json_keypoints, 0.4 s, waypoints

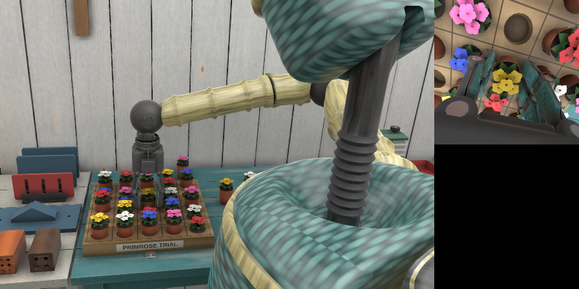R 704 -79 916, 0 0 -100, -43 -90 0, 46. Base. Camera -198 382 1475, 74 -56 -37, -59 -81 5
{"arm": {"points": [703.5, -79.4, 1036.3, 718.3, -49.4, 916.4, 689.5, -109.1, 916.2]}, "base": [0.0, 0.0, 0.000]}

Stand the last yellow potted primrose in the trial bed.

{"arm": {"points": [705.9, -92.8, 1096.3, 722.5, -58.9, 976.2, 689.5, -127.6, 976.4]}, "base": [0.3, 0.0, 0.000]}
